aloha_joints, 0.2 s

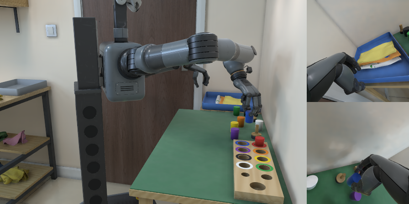R joints 83 82 -82 104 -111 101 -59, 516 -336 879, 1 0 -100, 12 -99 0, 26, tips 17 24 123, 25 68 124, 6 65 125, -14 43 56. L joints 17 58 -20 128 32 -74 46, 571 244 876, 17 -1 -99, -99 4 -17, 37, tips 17 -20 124, 26 -73 125, 6 -73 125, -15 -73 121. Torso joints 529. Base. Camera -157 -1297 1220, 26 93 -26, 96 -27 -1
[0.298, 1.014, -0.344, 2.236, 0.557, -1.298, 0.809, 0.38, 0.017, -0.020, 0.124, 0.026, -0.073, 0.125, 0.006, -0.073, 0.125, -0.015, -0.073, 0.121, 1.455, 1.432, -1.437, 1.822, -1.932, 1.760, -1.031, 0.27, 0.017, 0.024, 0.123, 0.025, 0.068, 0.124, 0.006, 0.065, 0.125, -0.014, 0.043, 0.056, 0.529, 0.000, 0.000, 0.000]

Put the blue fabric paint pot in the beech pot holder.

[0.298, 1.014, -0.344, 2.237, 0.556, -1.299, 0.809, 0.38, 0.017, -0.020, 0.124, 0.026, -0.073, 0.125, 0.006, -0.074, 0.125, -0.015, -0.073, 0.121, 1.426, 1.584, -1.439, 1.930, -1.938, 1.713, -1.076, 0.11, 0.017, 0.034, 0.122, 0.025, 0.066, 0.123, 0.006, 0.059, 0.123, -0.014, 0.043, 0.056, 0.529, 0.000, 0.000, 0.000]
